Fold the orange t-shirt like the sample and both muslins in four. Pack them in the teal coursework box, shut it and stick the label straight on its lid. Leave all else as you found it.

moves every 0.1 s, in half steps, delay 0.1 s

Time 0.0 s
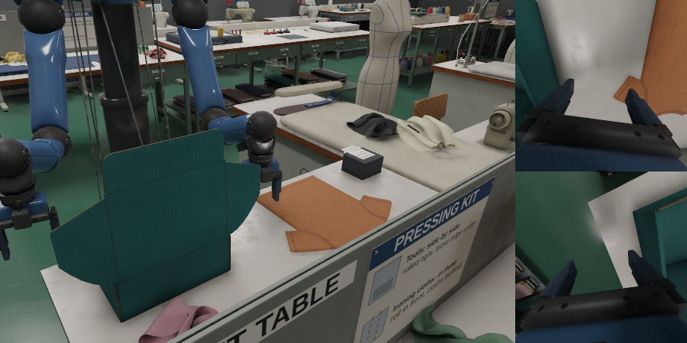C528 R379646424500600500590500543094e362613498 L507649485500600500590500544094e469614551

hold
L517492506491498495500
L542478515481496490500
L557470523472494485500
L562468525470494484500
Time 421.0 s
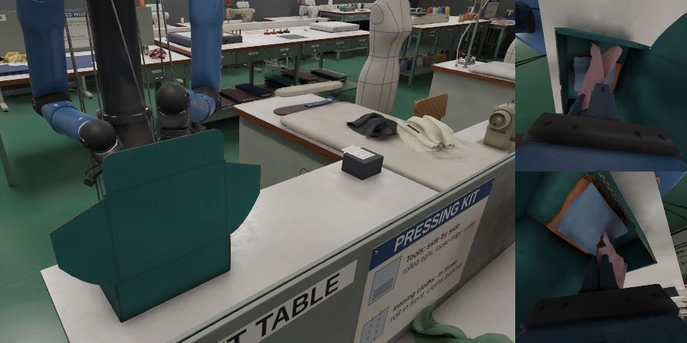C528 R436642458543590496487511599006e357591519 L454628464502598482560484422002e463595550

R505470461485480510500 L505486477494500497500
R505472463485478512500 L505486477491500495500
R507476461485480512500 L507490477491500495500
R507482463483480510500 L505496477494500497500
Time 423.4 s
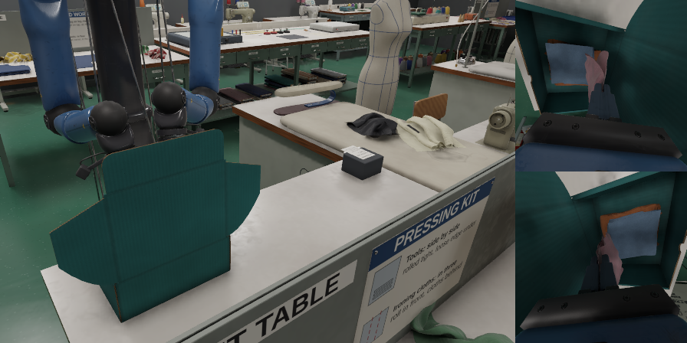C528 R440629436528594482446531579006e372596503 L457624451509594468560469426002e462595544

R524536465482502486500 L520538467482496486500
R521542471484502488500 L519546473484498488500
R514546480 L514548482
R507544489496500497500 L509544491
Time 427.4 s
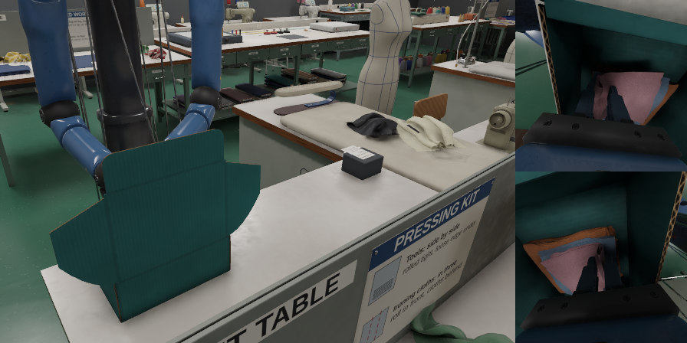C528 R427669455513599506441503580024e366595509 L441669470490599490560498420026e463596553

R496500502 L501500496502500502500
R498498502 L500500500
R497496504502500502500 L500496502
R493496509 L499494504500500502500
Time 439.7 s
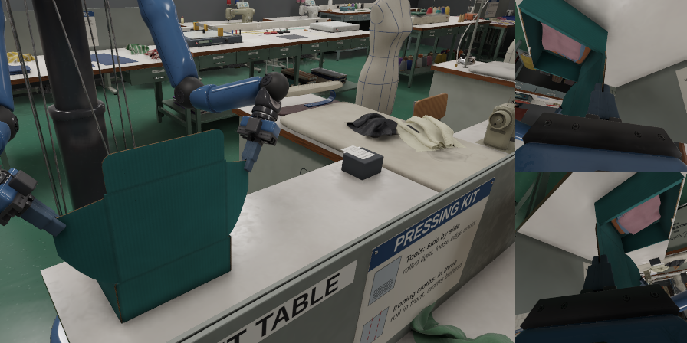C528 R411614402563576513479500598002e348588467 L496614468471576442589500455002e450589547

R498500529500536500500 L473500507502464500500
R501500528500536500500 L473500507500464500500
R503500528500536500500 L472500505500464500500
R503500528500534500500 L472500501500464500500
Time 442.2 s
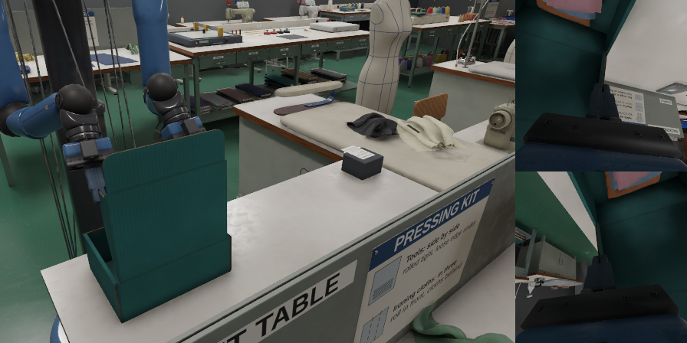C528 R421614425532576444587500550002e340596500 L471614463546576455570500572002e423596562

R493506509495500495500 L493506509494500497500
R490510513491500493500 L490510513491500493500
R490512515491500493500 L488512516491500493500
R488514518489500491500 L486514516489500491500
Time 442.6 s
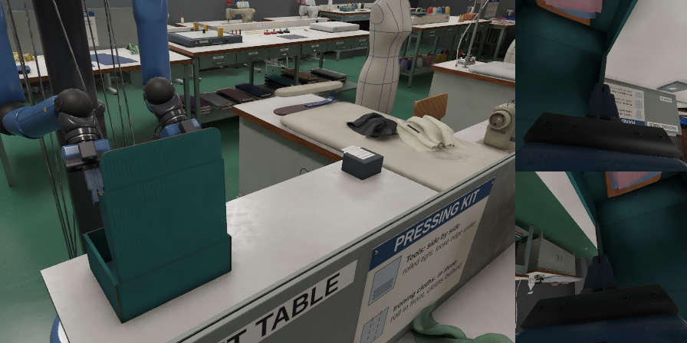C528 R420615427535572440587499550002e335596503 L469615465550572451570501572002e421596567

R486518518487500490500 L486516518487500490500
R484520520486500488500 L486520520484500488500
R482524520484500488500 L484522520484500488500
R482526520484500488500 L484526520484500488500
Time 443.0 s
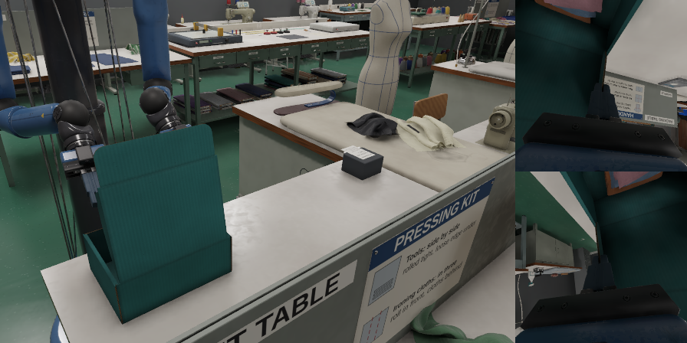C528 R417619431541561432587497550002e325595509 L466619469555561443570503572002e419596579

R484526520484500488500 L484526520484500488500
R486528520484502488500 L484528520484498488500
R486530518484502486500 L486528518484498488500
R486530516484500486500 L488530518484500486500
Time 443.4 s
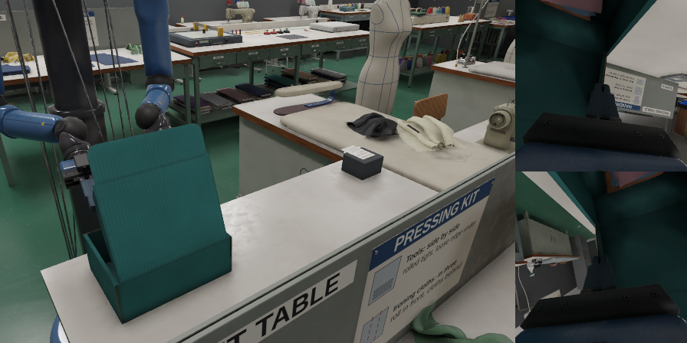C528 R413625435547547425586495550002e315593512 L463625474561547436570505571002e418594589

R486532516484500488500 L488530516484500486500
R488532516484500488500 L488532516484500488500
R490532513484500488500 L490532513484500488500
R489530511484500488500 L491530511484500488500
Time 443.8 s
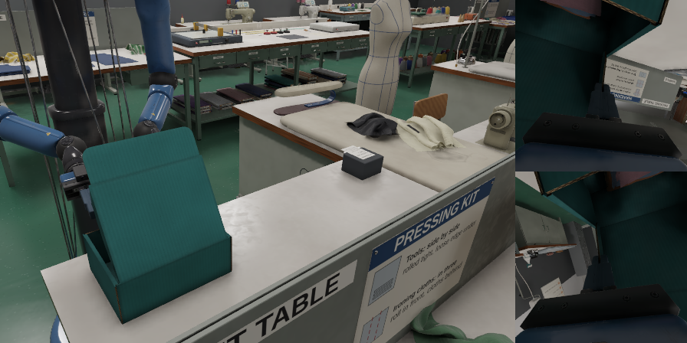C528 R411631439551531420585493552002e309592513 L460632477565531431571507570002e420592595

R491528509487502490500 L493526509487498490500
R495524507489502491500 L495524507489498491500
R495522507491500493500 L497520506491500493500
R497516504495500495500 L497514504493500495500
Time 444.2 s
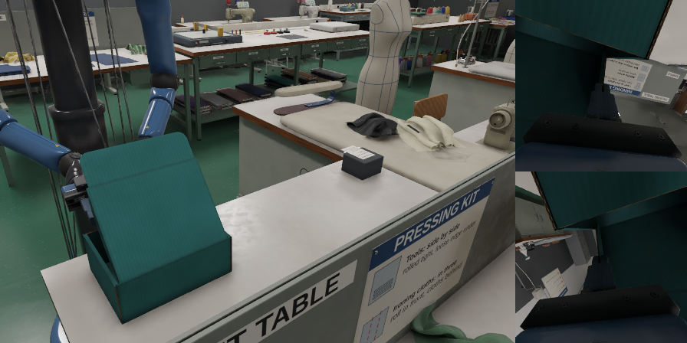C528 R409637441553517417585491552002e309592511 L459637479567517428572509569002e422592594

R499510504498500496500 L496508502
L498504500500500500500
hold
L500500500
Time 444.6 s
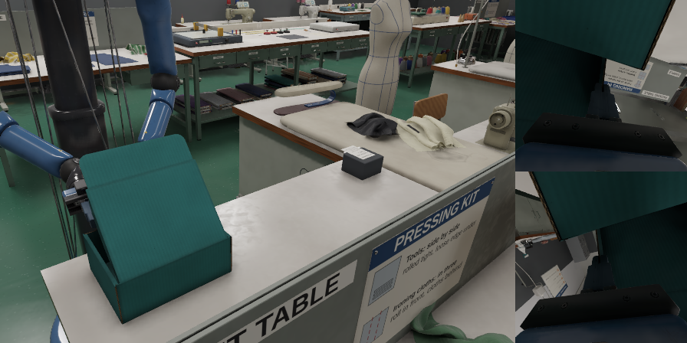C528 R409639441554514417584491553002e310592510 L458639480568514428572510569002e422593592

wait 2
R498502498502500500511
R498502498502500500524 L500500500500500500500
R496502499
R494500501
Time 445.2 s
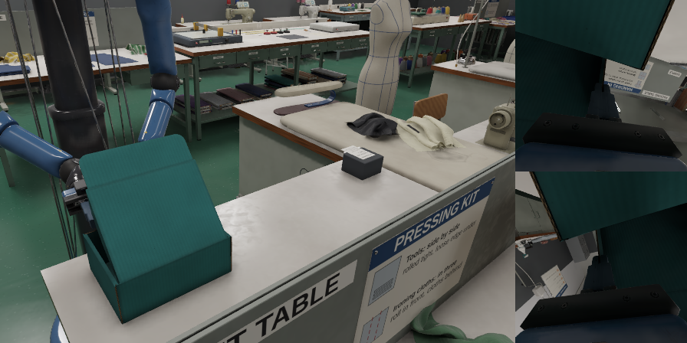C528 R409639441554514417584491553002e310592510 L458639480567514427572510569002e422593593

R487496508
R480494519
R473492528
R473488528500500502500
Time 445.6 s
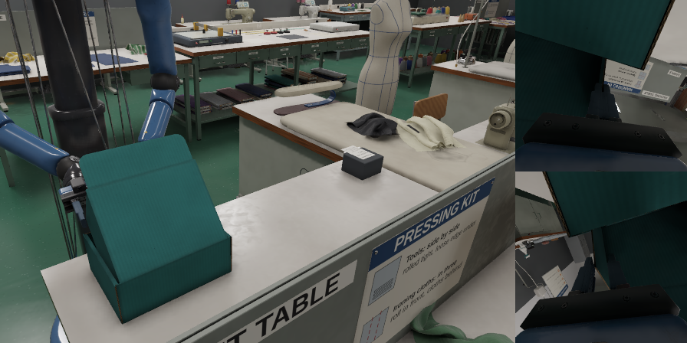C528 R405638444554514417584490553026e307591510 L458639480567514428572510569002e422593593

R476490515510496513500
R482494498521492522500
R485494492523490523500
R485492494521490524503
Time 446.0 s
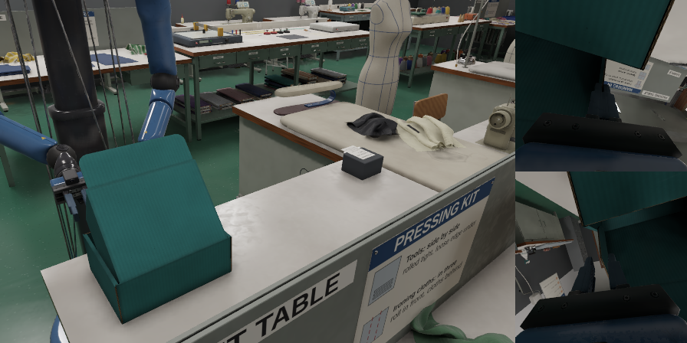C528 R400637446554529421583494555026e299588513 L458639480567514428572510569002e422593593

R485492494521490522500
R487494494521492520500
R487494494517490520504
R491488491509482521500
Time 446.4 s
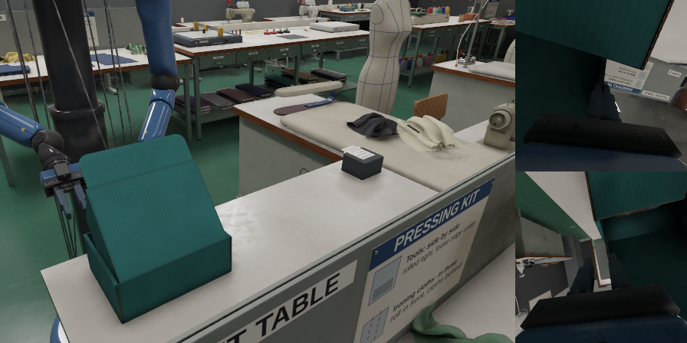C528 R397635445553549431580498560030e298586522 L458639480567514427572509569002e422593593

R495480489502476518503
R497476488500474516500
R495474489498472518500
R494474487499470520500
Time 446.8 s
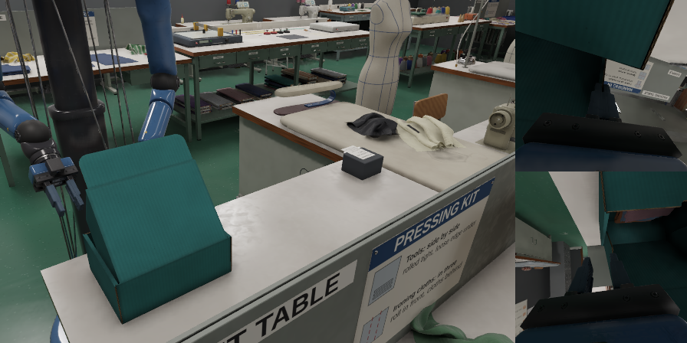C528 R395631442557558441568507573033e304586531 L458639480567514428572509569002e422593593

R494474487499470520504
R494474487498470518500
R492474487498470518503
R492474487499470520500
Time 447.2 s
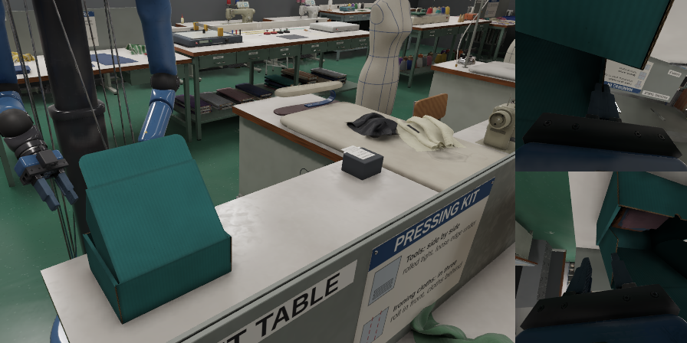C528 R394625439559566454549516586040e314588534 L458639480567514427572509569002e422593593

R492472485499470520500
R500468482498468514500
R514464480497466504505
R524462481498464500500
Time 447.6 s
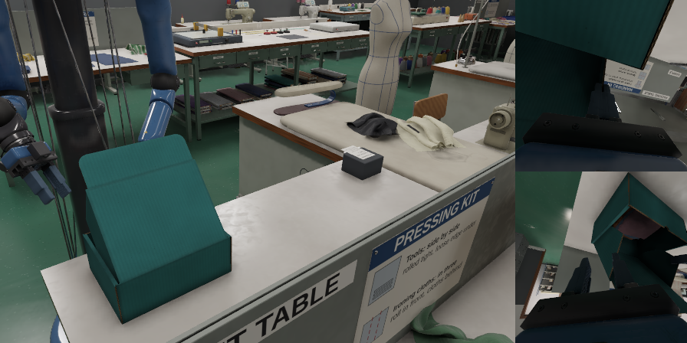C528 R393618436561572467525523594045e323592527 L458639480567514427572509569002e422593593

R526462481498462500500
R526462479496462500500
R524460479496462500504
R524460479498464500500
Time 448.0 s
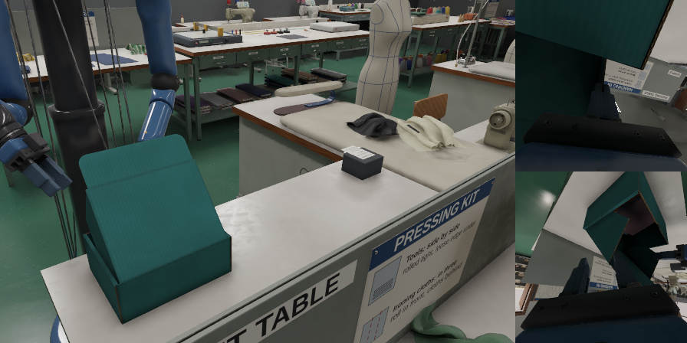C528 R399609432568571484497525597049e331596513 L458639480567514427572509569002e422593593

R524460479498464500503
R522460481498462500500
R522460481498462500510
R540466497500472502500
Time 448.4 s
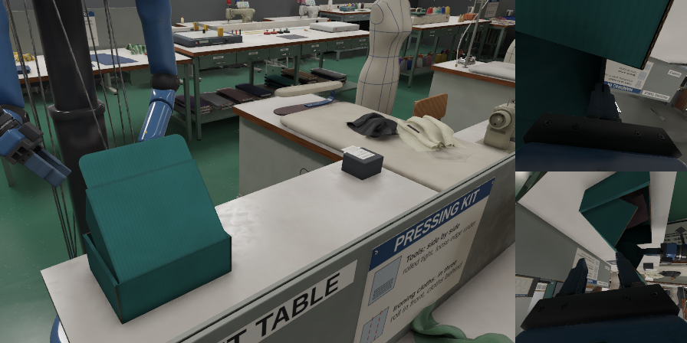C528 R404601427570571502470527591059e338596495 L458639480567514427572509569002e422593593

R565472524502484504510
R582474540505492507500
R584474544505494507500
R574482547503490506500
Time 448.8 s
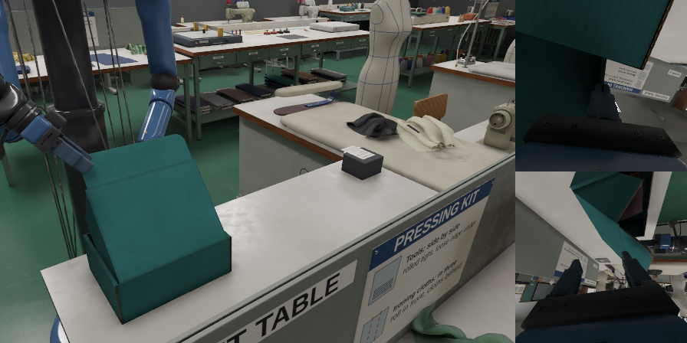C528 R418594432566574512458523588072e345594485 L458639480567514428572509569002e422593593

R563492555500486504505
R556498558499486504500
R554500560497486504503
R554500560497484506500
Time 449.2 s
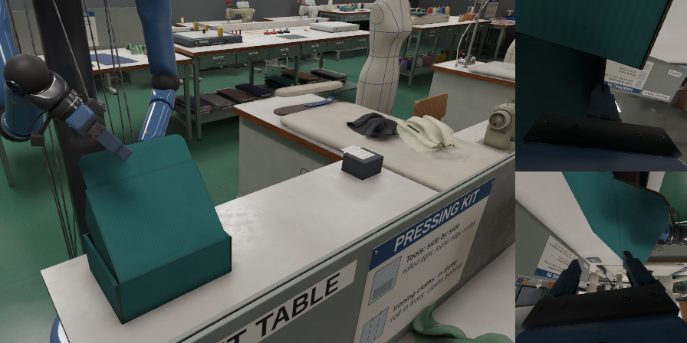C528 R432593444561577518449522583080e352592483 L458639480567514427572509569002e422593593

R554500560499484506500
R537500542498488502500
R514502516
hold
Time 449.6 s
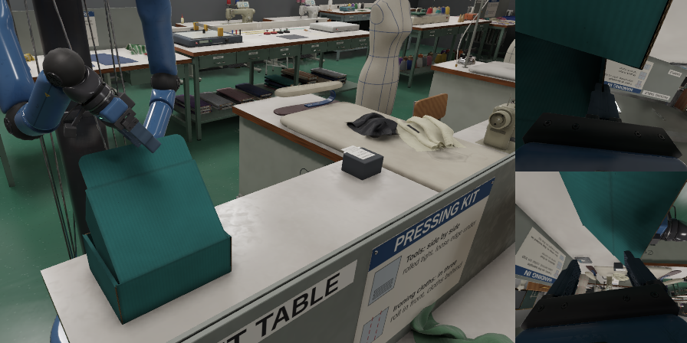C528 R442593455557579522440521577080e357591484 L458639480567514427572509569002e422593593

hold
hold
hold
R497504506500500502500
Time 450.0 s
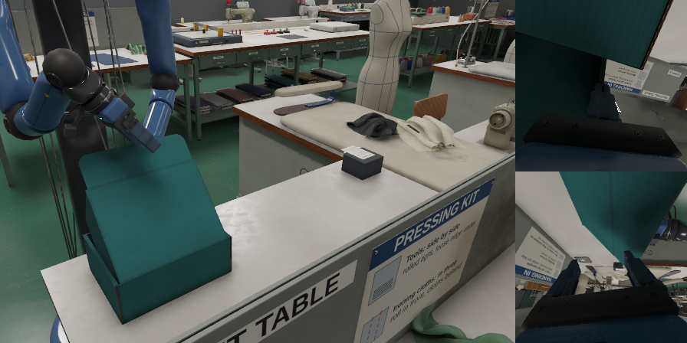C528 R442593455557579523440521577080e357591484 L458639480567514428572509569002e422593593

R491510511500500504500
R490514513
R490514513500502504500
R491514511501502506500
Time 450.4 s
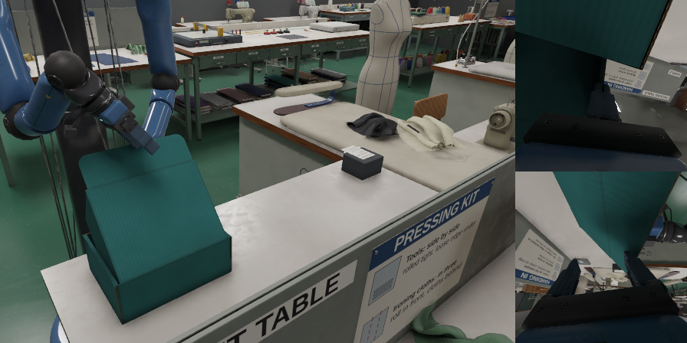C528 R440596457555580523440520577080e356592486 L458639480567514427572509569002e422593593

R491516511499502508500
R492524513499500508500
R490528513501500508500
R490532513501502508500
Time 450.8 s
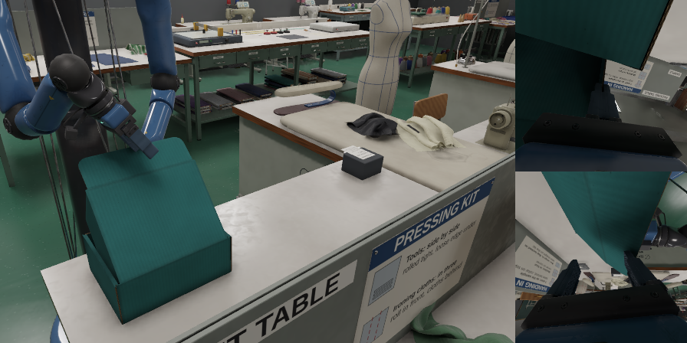C528 R438600460551583522439516578080e354593488 L458639480567514427572509569002e422593593

R490536513501500506500
R493538509501500506500
R497538504499500506500
R497538504499500506500
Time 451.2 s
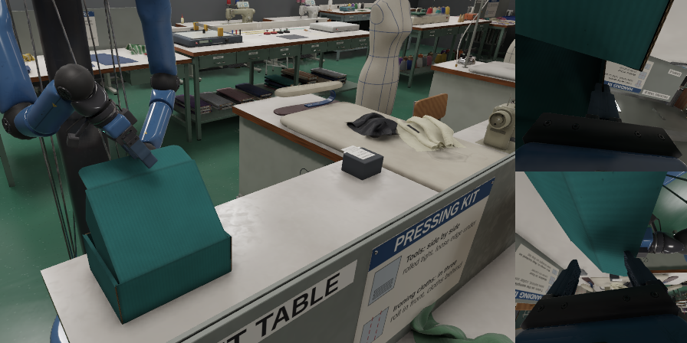C528 R436606462547585523439512578080e352594490 L458639480567513427572509569002e422593592

R497536504501500506500
R496526502
hold
hold
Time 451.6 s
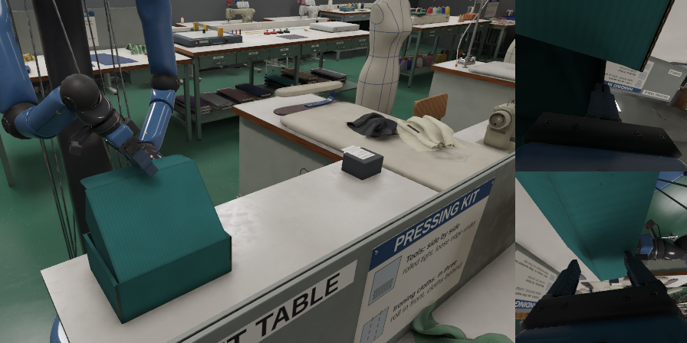C528 R436612462544587523439510578080e351594491 L458639480567513427572509569002e422593592

hold
R503516496499500504500
R509528491499502506500
R512528486499502504500
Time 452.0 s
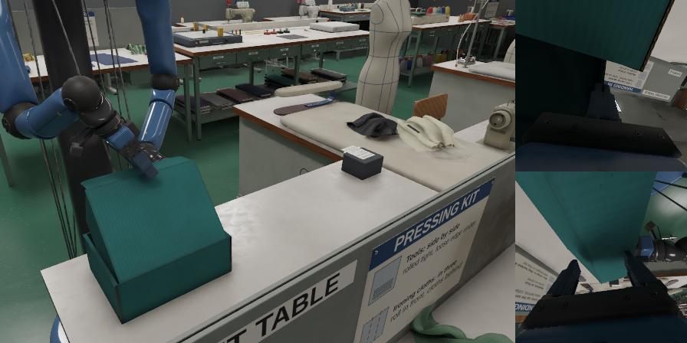C528 R436614462542588523439509579080e351594491 L458639480567514427572509569002e422593592

R512526484496500502496
R512522482496500502500
R512516484496500502489
R511512489494500503500
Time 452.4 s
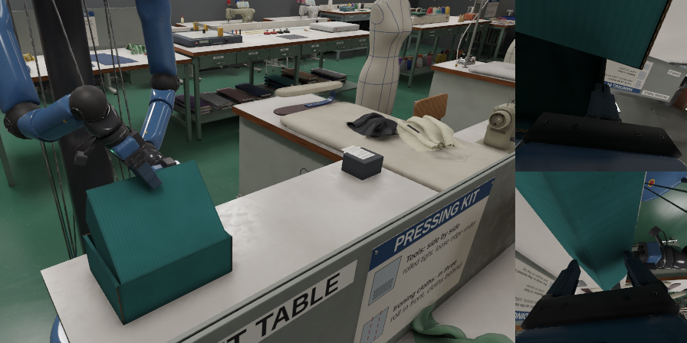C528 R438619459539589522439507579079e353593490 L458639480568514428572509569002e422593592

R509510491494502503493
R507510493
R505510495500500500495
hold
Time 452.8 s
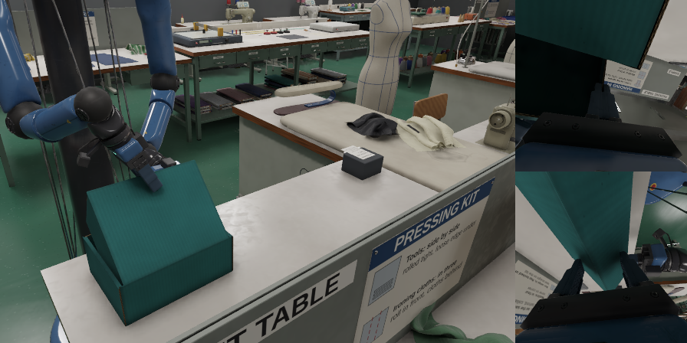C528 R440620458538590519439509579063e355593489 L458639480568514428571509569002e422593592

R502510498
hold
R502508500500500500500
hold
